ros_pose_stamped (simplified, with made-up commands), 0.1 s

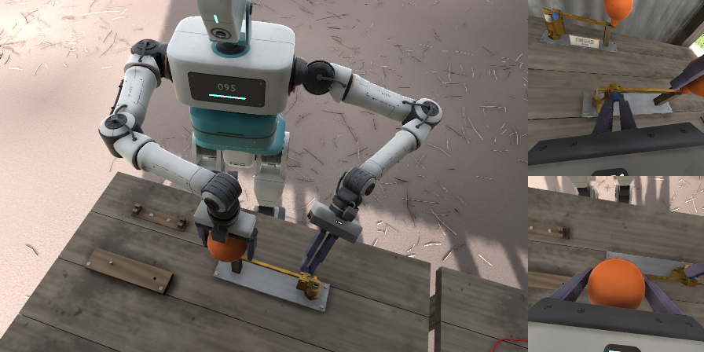R 502 59 139, 0 0 -100, 19 98 0, 109. L 512 266 99, 63 -37 -68, -17 -92 34, 13. Base. Camera 862 163 972, -58 -4 -81, -12 99 4
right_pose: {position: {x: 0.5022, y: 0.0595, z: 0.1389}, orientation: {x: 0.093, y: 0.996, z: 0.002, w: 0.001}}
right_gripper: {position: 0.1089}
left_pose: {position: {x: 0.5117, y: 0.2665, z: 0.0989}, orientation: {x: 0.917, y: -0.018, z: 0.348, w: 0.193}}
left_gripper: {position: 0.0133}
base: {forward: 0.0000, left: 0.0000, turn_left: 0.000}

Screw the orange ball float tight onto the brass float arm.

right_pose: {position: {x: 0.5023, y: 0.0594, z: 0.1383}, orientation: {x: -0.142, y: 0.990, z: 0.003, w: 0.000}}
left_pose: {position: {x: 0.5124, y: 0.2663, z: 0.0986}, orientation: {x: 0.917, y: -0.018, z: 0.349, w: 0.193}}
left_gripper: {position: 0.0000}
base: {forward: -0.0002, left: 0.0000, turn_left: 0.000}
